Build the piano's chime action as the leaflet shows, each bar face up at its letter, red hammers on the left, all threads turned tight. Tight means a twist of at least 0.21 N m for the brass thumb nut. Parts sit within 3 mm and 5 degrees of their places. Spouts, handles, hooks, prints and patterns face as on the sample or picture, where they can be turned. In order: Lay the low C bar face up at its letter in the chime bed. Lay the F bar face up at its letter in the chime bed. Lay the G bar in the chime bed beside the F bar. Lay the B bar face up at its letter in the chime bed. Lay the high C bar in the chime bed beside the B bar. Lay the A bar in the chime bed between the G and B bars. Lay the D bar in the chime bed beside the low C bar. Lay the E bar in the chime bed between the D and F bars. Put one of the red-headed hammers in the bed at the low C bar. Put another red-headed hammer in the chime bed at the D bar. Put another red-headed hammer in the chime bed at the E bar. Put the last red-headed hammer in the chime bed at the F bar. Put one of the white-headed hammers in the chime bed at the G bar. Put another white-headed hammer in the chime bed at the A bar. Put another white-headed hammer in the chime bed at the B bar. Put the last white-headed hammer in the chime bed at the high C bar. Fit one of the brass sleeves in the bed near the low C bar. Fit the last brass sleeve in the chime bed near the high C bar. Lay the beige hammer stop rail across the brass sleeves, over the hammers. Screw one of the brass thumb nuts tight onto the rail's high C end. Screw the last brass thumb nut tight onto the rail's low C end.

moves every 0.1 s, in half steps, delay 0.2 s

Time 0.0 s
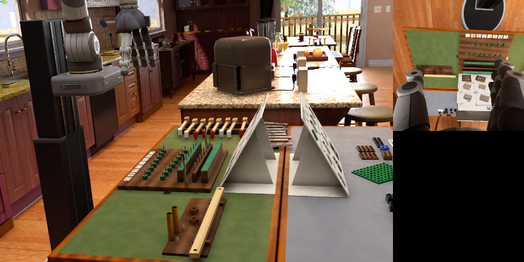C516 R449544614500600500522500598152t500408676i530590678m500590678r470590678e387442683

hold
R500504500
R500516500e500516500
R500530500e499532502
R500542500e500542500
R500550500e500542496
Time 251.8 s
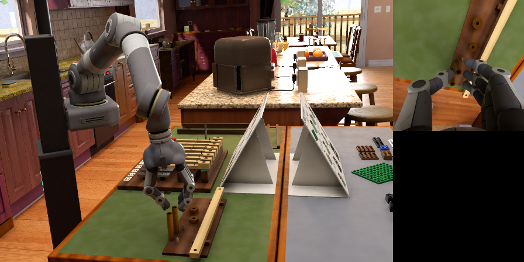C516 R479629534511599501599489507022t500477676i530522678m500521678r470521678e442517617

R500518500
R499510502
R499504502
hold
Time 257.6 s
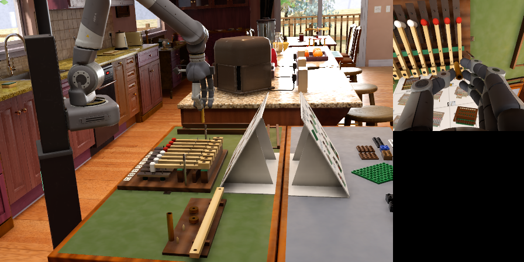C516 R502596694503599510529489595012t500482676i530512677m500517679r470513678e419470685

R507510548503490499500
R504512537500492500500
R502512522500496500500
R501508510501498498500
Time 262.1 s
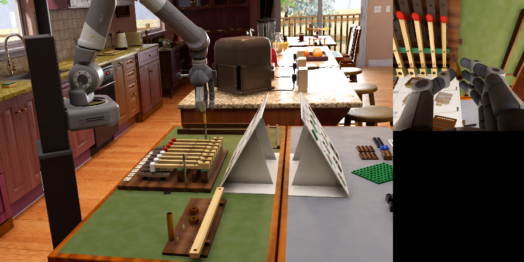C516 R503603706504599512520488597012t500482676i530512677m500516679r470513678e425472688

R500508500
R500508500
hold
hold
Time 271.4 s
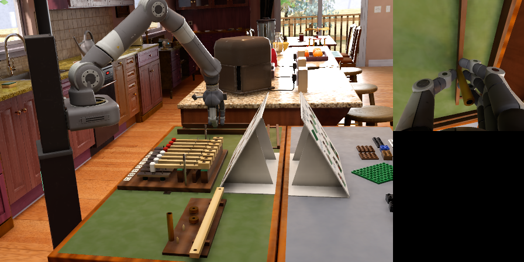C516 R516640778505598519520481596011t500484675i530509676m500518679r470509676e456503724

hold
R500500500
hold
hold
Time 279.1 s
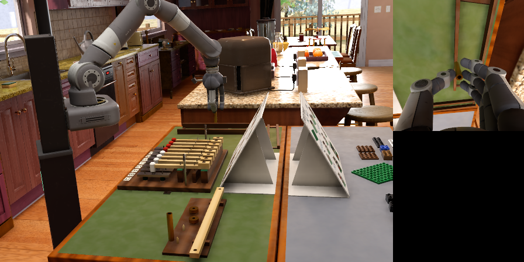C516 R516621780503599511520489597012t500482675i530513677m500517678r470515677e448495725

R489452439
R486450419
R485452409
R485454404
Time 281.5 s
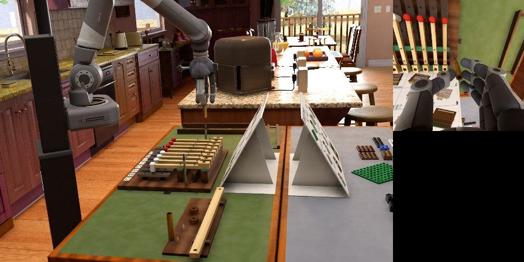C516 R504595706502599511520488597012t500482675i530513677m500517678r470515677e421470690

R497522501498500499500
R497524501
R499520502
R500514500
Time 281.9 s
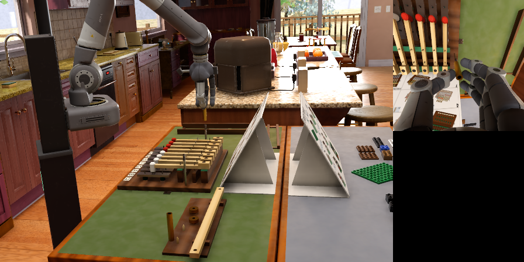C516 R503599706503599511520489597012t500482675i530513677m500517678r470515677e423471690

R500510500
R500508500
R500508500
R500508500
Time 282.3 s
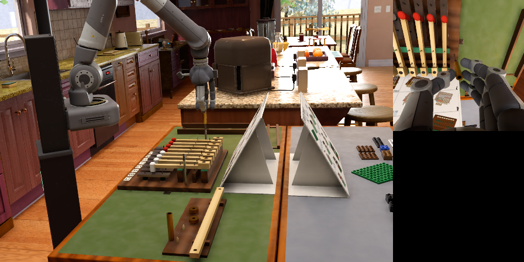C516 R504603706503599511520489597012t500482675i530513677m500517678r470515677e425472690

R499508502
R499506502
R499506502
R500506500
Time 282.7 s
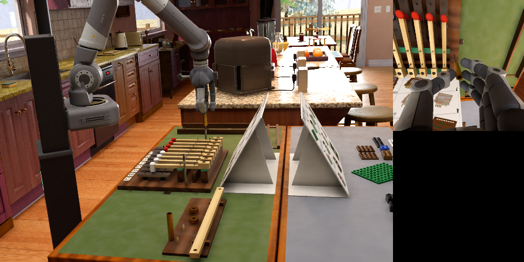C516 R503605706503599511520489597012t500482675i530513677m500517678r470515677e426472691

hold
hold
hold
R500508500
R498520499
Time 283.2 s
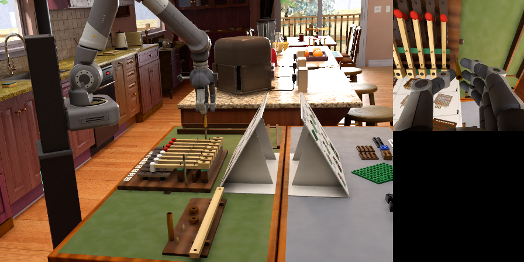C516 R503605706503599511520489597012t500482675i530513677m500517678r470515677e427473691

R498528499
R499530497
R499542497
R500556500
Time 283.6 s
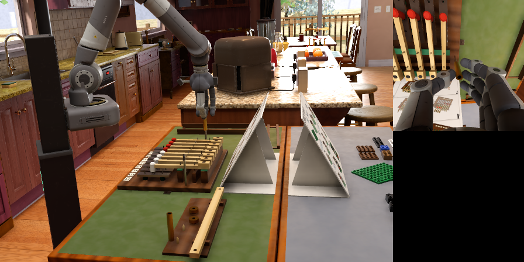C516 R503610706503599511520489597012t500482675i530513677m500517678r470515677e429474691

R500564500
R500564500e541524512
R498554499e535522511
R500542500499500497500e528518504
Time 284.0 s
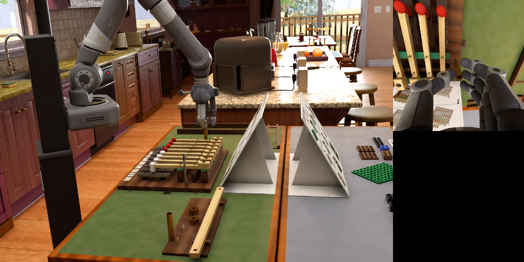C516 R503623706502599511520489597012t500482675i530513677m500517678r470515677e437478691

R498530499
R498520499
R500510500
hold
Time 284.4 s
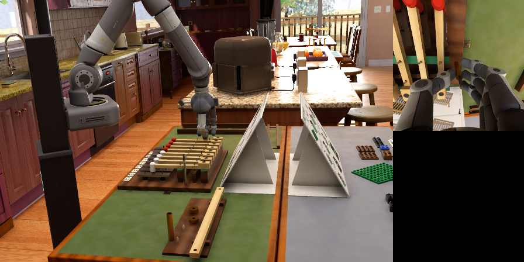C516 R503631706503599510520489597012t500482675i530513677m500517678r470515677e444482693

hold
Rt500502500
Rt500501500m500498500
Rt500499500i500501500m500501500r500501500
Rt500498500i500503500m500502500r500503500
Rt500496500i500504500m500503500r500504500
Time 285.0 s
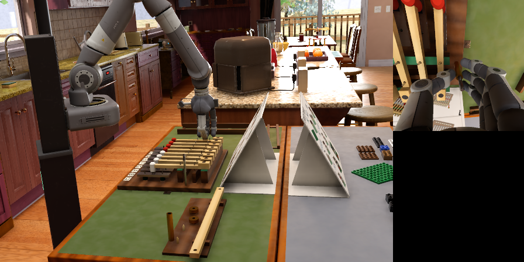C516 R503632706504599510520489597013t500481676i530513677m500518679r470515677e444482693

Rt500496500i500505500m500504500r500504500
Ri500506501m500504500
Rt500498500i500505501r500503501
Rt500498500i500504500m500501499
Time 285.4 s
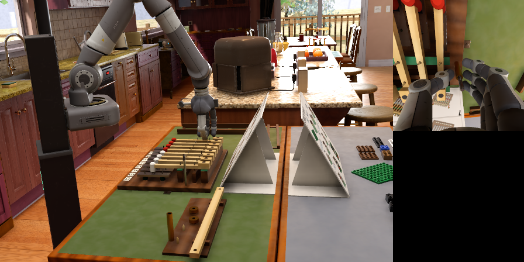C516 R503632706504599510520489597021t500477676i530518677m500522679r470519677e445482693

hold
Rr500501500
R500498500i500501500r500501500
R500496500
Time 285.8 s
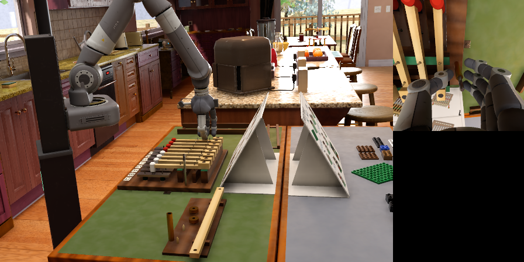C516 R503632706504599510520489597023t500476676i530522677m500523678r470521678e445482693

R500486500
R500470500
R500442500
R498420495
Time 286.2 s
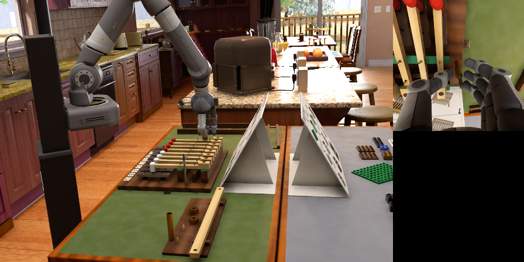C516 R503630706504599510520489597024t500476676i530522677m500523678r470522678e443482693

R495416472
R490428444
R488452415
R485474397
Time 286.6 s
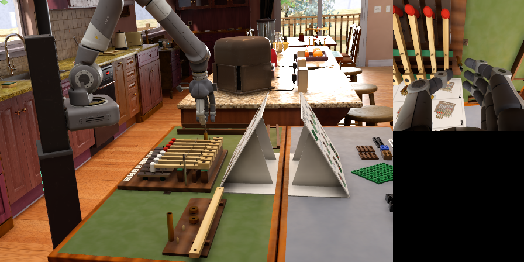C516 R502612700504599510520489597024t500476676i530522677m500523678r470522678e429474689

R483488392501500503500
R485492393
R483496392
R483498392
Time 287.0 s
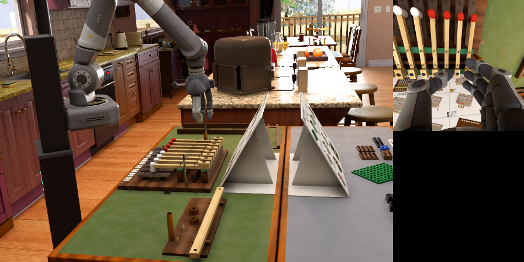C516 R499608680503599511520488597024t500476676i530522677m500523678r470522678e425472684

R484500390
R484500390
R484500390
R484502390
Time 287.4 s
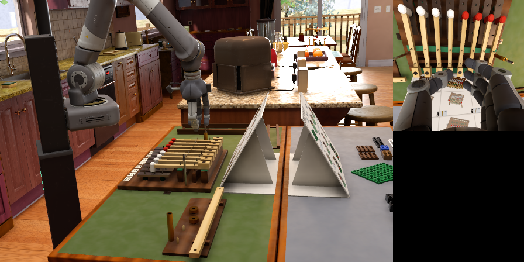C516 R496607656503599511520488597024t500476676i530522677m500523678r470522678e425472677

R483504392
R483504392
R483504392
R484504390
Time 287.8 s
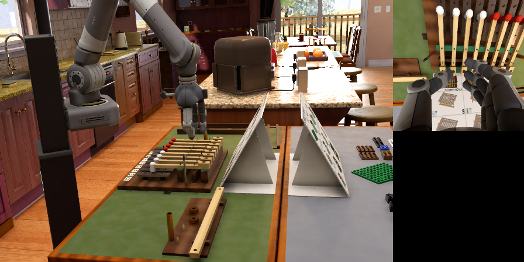C516 R492608632503599511520488597024t500476676i530522677m500523678r470522678e428475669

R483506392
R483506392
R483506392
R483506392e522534448
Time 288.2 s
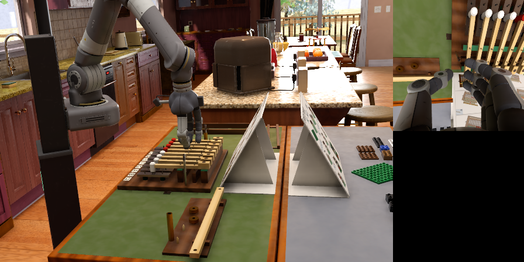C516 R488609604503599511520488597024t500476676i530522677m500523678r470522678e433481655

R483508392
R485508393
R485508393500500500500
R483510392
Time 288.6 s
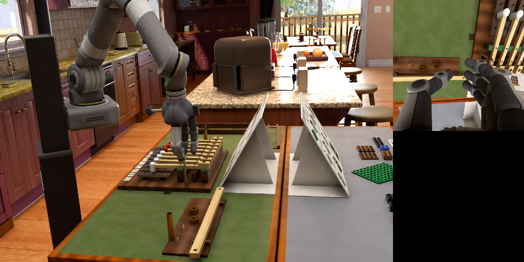C516 R484610583503599511520488597024t500476676i530522677m500523678r470522678e436487646

R483512392
R483512392e492556429
R483512392e485562425
R482514393e479570424
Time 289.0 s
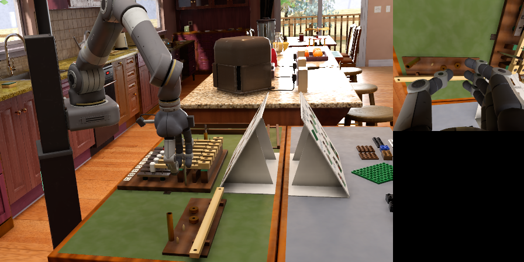C516 R481613559502599512520488597024t500476676i530522677m500523678r470522678e438498631

R485516397e483578428
R485518404e491586435
R490520421e494582449
R492520441e495572460
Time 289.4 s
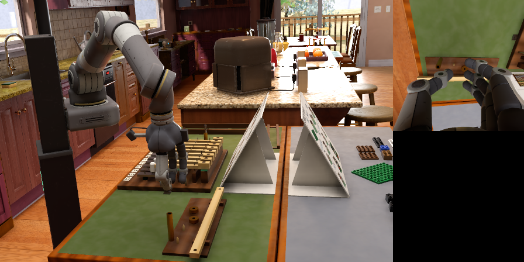C516 R477616536502599512520488597024t500476676i530522677m500523678r470522678e434514614

R496516463e493548475
R496512482e494524485
R499506493e498508495
R501502498e500500500
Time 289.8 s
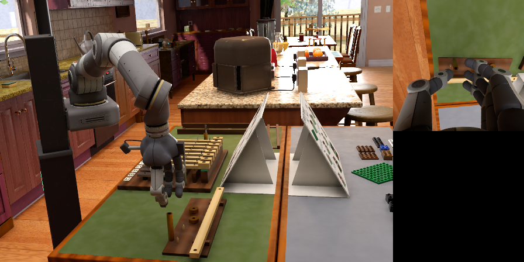C516 R475620525503599512520488597024t500476676i530522677m500523678r470522678e433530605

hold
hold
hold
R502508501t500501500r500499500
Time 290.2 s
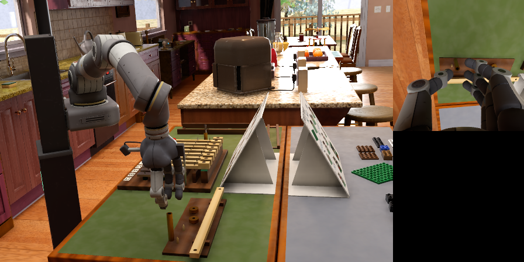C516 R475621524503599511520488597024t500476676i530522677m500523678r470522678e433531604

R504518500t500504499i500499500m500498500r500498500
R507530499t500501500i500501500m500499500r500499500
R505536498t500503499i500499500m500498500r500498500
R503536499t500500501i500501500m500500501r500499500
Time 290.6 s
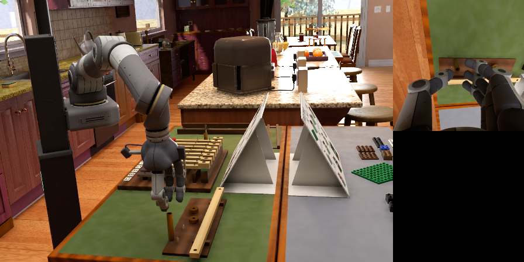C516 R476624524503599511520488597021t500478675i530522677m500522678r470521678e433534604

R500532500t500503500i500499500m500499500r500498500
R500526500t500499501i500499501r500501500
R500524500
R500518500
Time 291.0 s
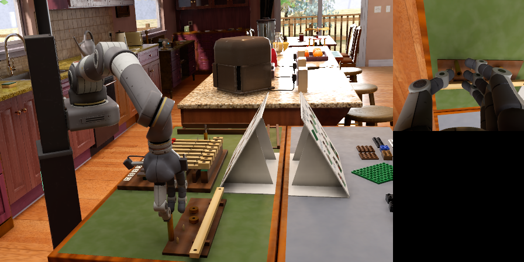C516 R476631524503599511520488597019t500479675i530522678m500521678r470519678e434537603

R500512500
Rt500499500
hold
hold
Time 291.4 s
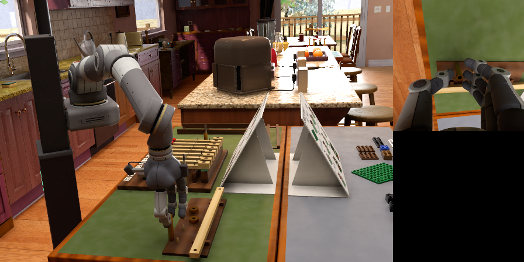C516 R476635524503599511520488597020t500478676i530521678m500521678r470521678e434539602

Rt500505500i500494500m500495500r500495500
hold
Rt500505500r500495500
Rt500502499m500499500r500499500
Rt500504498i500498499m500498499r500499499
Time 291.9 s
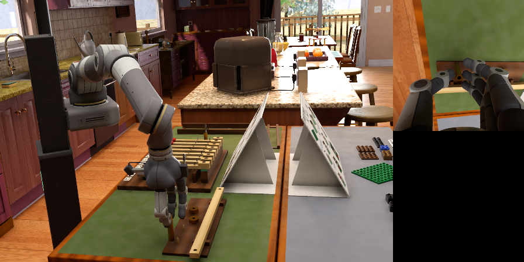C516 R476635524503599511520488597015t500480676i530517679m500518678r470518678e434539602

hold
R500496500t500505499i500498499m500496499r500498500
R500490500t500504499r500499500
R500478500
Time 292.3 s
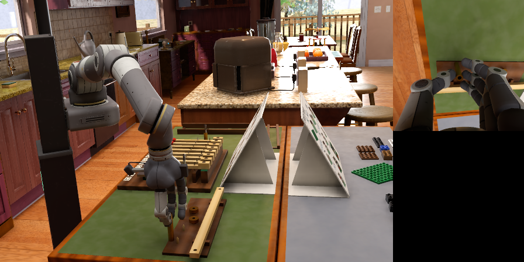C516 R476635524503599511520488597013t500482675i530515678m500518678r470515677e434539602

R499464502i500499500m500494498r500499500
R499460502
R500470500i500499500
R500482500
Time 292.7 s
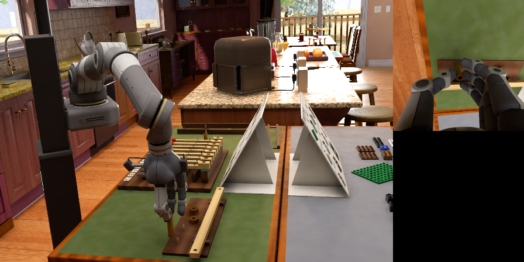C516 R476629524503599511520489597012t500483675i530513677m500518678r470514677e433535603

hold
hold
hold
hold
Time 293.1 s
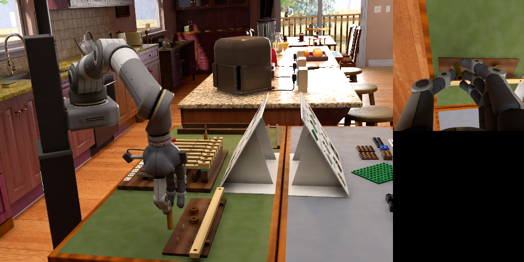C516 R476626524503599511520488597012t500483675i530513677m500518678r470514677e433534604

R501488507
R502476517
R503460543
R506452567
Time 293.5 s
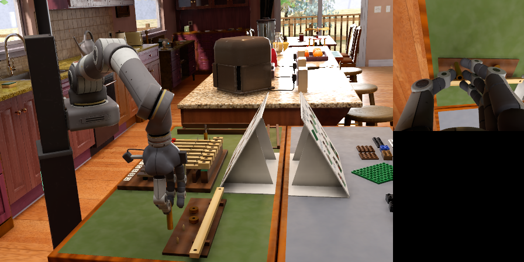C516 R476625525503599511520488597012t500483675i530513677m500518678r470514677e433533604

R506446586
R508450596
R508454599
R509456602
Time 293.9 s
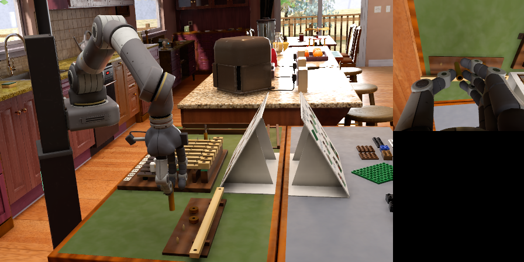C516 R478614541503599511520489597012t500483675i530512677m500518678r470514677e432508617

R508458603
R508460603
R507462602
R508464603503500502500
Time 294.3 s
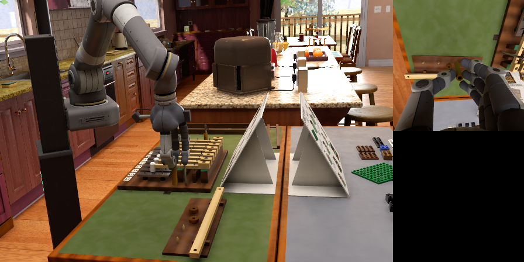C516 R480605563503599510520489597012t500483675i530512677m500518678r470514677e429491633

R510466604
R508470603
R508474599
R508478592
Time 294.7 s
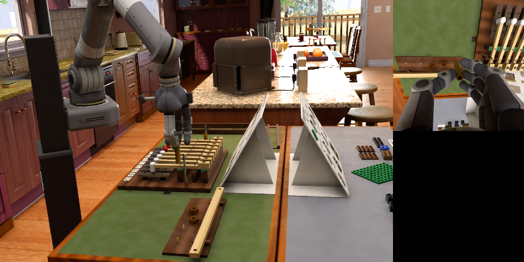C516 R481598583503599511520489597012t500483675i530512677m500518678r470514677e426482644

R506484579
R506490567
R505498553
R504504541
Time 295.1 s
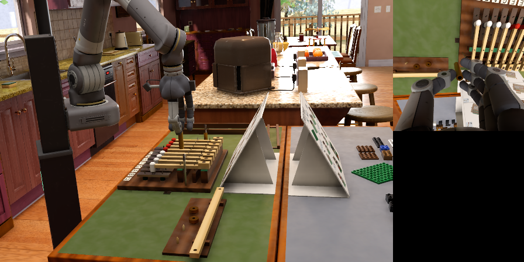C516 R483594605503599511520488597012t500483675i530512677m500518678r470514677e420474658

R502508524
R500508512
R501506503
hold
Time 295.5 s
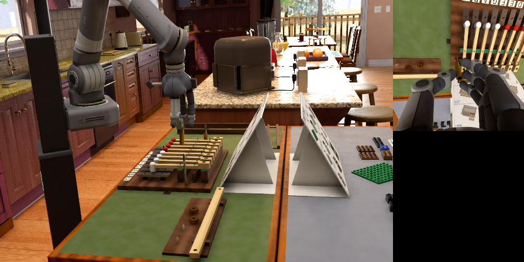C516 R484595613502599512520488597012t500483675i530512677m500518678r470514677e419473660

R500500500
hold
hold
hold
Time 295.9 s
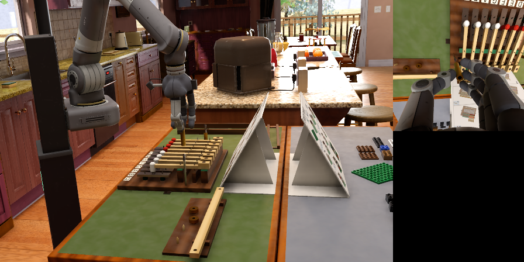C516 R484595613502599512520488597012t500483675i530512677m500518678r470514677e420474660

R500506500
R498514499
R498522499499500497500
R498526499
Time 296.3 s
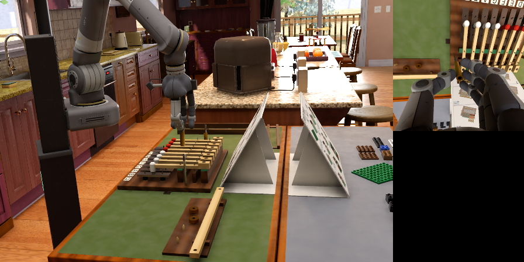C516 R484596613503599512520488597012t500483675i530512677m500518678r470514677e420474660

R500520500499500497500
R500514500
R500510500
R500508500
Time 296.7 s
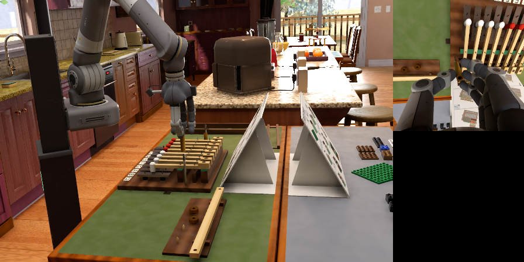C516 R484601613504599511520488597012t500483675i530512677m500518678r470514677e421475658

R502506501
R501508503
R499508502
R500508500
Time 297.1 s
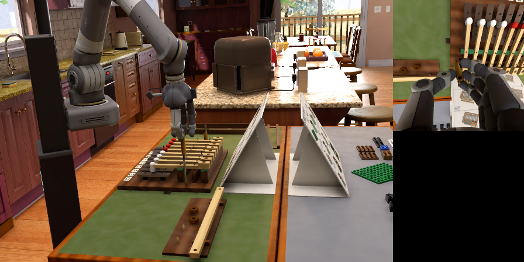C516 R484603613504599511520488597012t500483675i530512677m500518678r470514677e422475657

R500506500
R500506500
hold
hold
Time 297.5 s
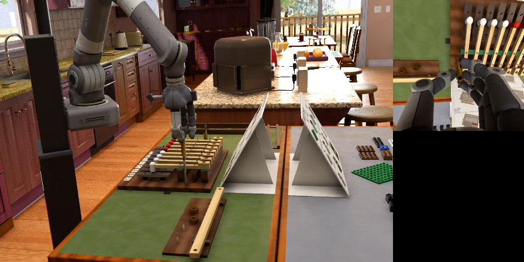C516 R484605613504599511520488597012t500483675i530512677m500518678r470514677e423476657

hold
R499508502
R500518500
R500526500
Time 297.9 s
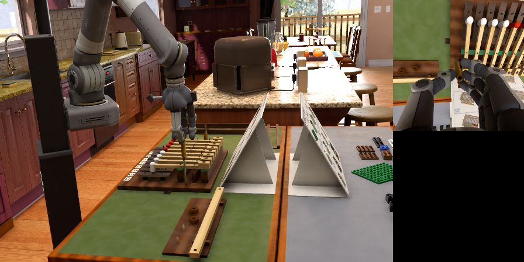C516 R484605613504599511520488597012t500483675i530512677m500518678r470514677e423476657

R501532498
R498544499
R500558500
R500564500
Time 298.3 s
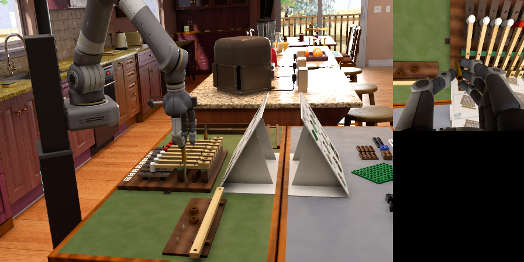C516 R484611613504599511520488597012t500483675i530512677m500518678r470514677e425477655

R500564500
R497554501
R499542502
R500528500
